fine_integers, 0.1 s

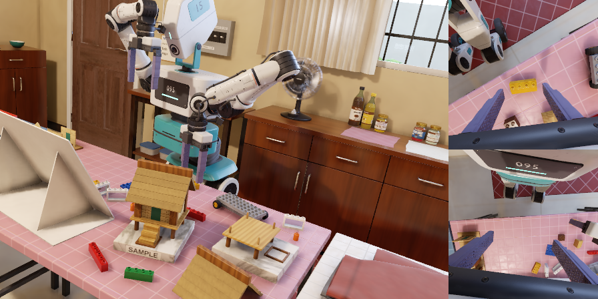R 304 15 1118, 0 0 -100, 0 100 0, 128. L 283 297 847, 0 0 -100, 17 99 0, 84. Base. Camera 1203 1174 1371, -74 -60 -31, -66 74 13
30407,1490,111810,8,-31415,-15,12800,28262,29732,84682,-2604,-31268,3,8382,0,0,0

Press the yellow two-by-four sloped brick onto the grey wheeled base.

30429,1497,111805,7,-31413,-14,12800,28336,29799,83082,-2608,-31262,-4,8382,1,0,0
